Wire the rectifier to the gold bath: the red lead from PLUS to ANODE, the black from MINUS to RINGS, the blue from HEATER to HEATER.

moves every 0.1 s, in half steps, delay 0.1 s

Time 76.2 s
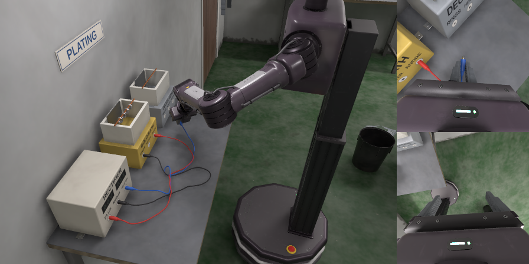C538 R535620650500600500531500595110e609548631 L478709536478587545590500545011e517624437

L478496454500464500500
L478498454500464500500
L477498456500464500500
L478500454500464500500
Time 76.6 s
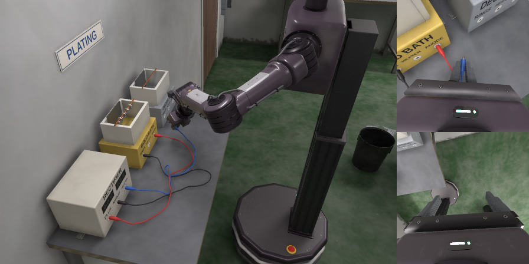C538 R535620650500600500531500595110e609548631 L473708526467587537574500567011e520624432

L480502455499464502500
L478500454499464502500
L478502454500464500500e501498498
L476508455500464500500e497498503
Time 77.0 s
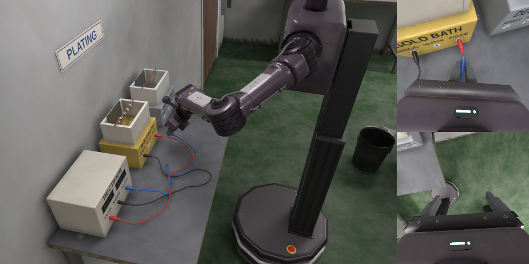C538 R535620650500600500531500595110e608548631 L467708516457586526552500585011e522624429

L470512458500466500500
L463522466500470500500
L457532476500476500500
L465530490500486500500
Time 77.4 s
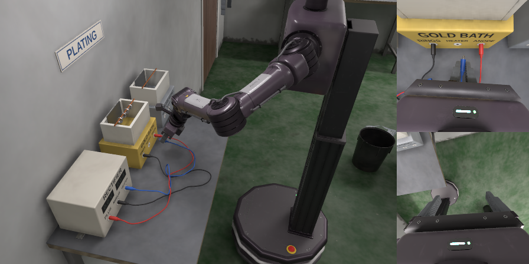C538 R535620650500600500531500595110e608548631 L460712507452587514528500596011e522625430

L479520499
L492508499
hold
L503498499
